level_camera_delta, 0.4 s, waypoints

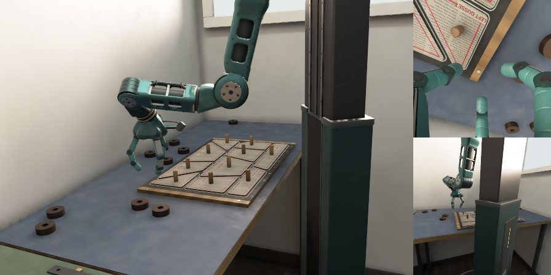R -188 379 1078, -5 100 0, -48 -2 -88, 63, tips 0 -40 152, 34 20 152, -34 20 152. Base. Camera 1287, -2 27 96, 100 6 0

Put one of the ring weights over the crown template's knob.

R465521427500488496501t500500500i500500500m500500500 B500500500
